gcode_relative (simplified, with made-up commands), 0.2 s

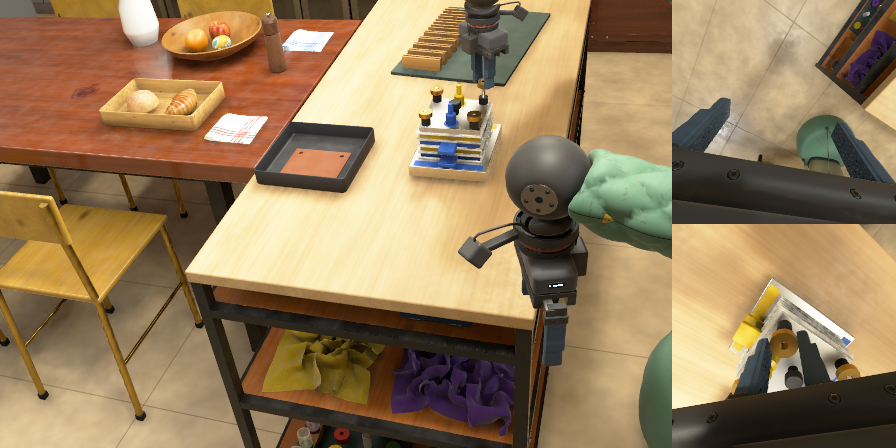R 633 -259 166, 0 -1 -100, -48 88 0, 29. L 692 559 261, 0 0 -100, 0 -100 0, 110. Base. Camera 859 1207 927, 8 -80 -60, -99 0 -13

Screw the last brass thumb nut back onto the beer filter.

T1 G91 G1 X0.4 Y-0.5 Z-2.3 A0.0 B0.0 C0.0 S0.3
